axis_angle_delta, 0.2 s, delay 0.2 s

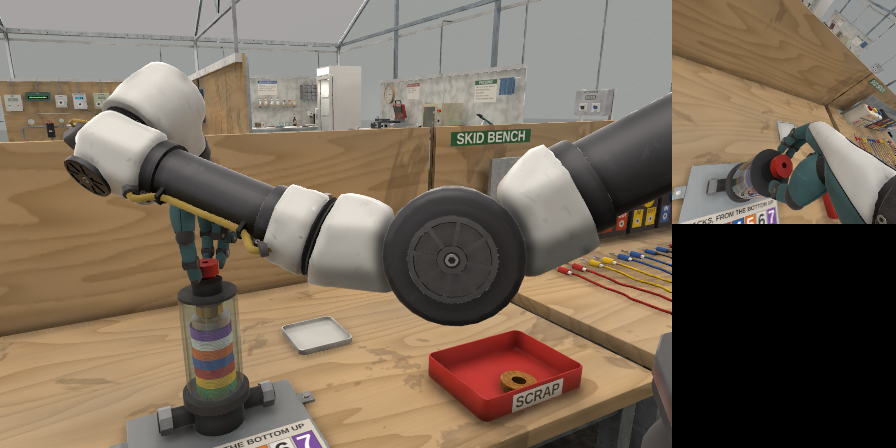R 618 -209 219, 0 0 -100, 28 -96 0, 41, tips 15 19 124, 24 75 125, 6 75 125, -10 41 58, -22 41 53. Base. Camera 227 232 413, 41 -88 -24, -91 -41 -1

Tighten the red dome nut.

position: -0.1 -0.2 0.0; rotation: -0.01 0.00 1.00 49.8; gripper: 4.2; thumb: 0.0 -0.2 0.0; middle: 0.0 0.0 0.0; ring: 0.0 -0.1 0.5; little: 0.1 -0.1 0.5
